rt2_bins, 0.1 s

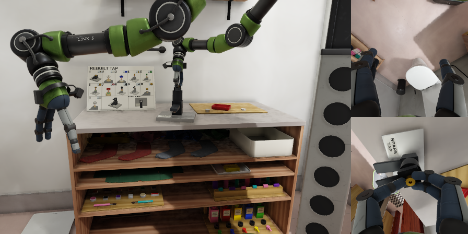R 631 -195 170, 0 0 -100, 41 -91 0, 9, tips 0 -14 129, 12 12 130, -12 10 130. L 443 593 129, 0 0 -100, -100 0 0, 126, tips 0 75 145, 12 -74 147, -12 -74 147. Base. Camera -142 906 344, 56 -79 -24, -81 -58 1

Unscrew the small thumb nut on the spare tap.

0 128 128 128 128 127 128 231 128 126 128 128 130 128 128 129 128 128 128 128 128 128 128 0 128 128 128 128 128 128 128 128 128 128 128 128
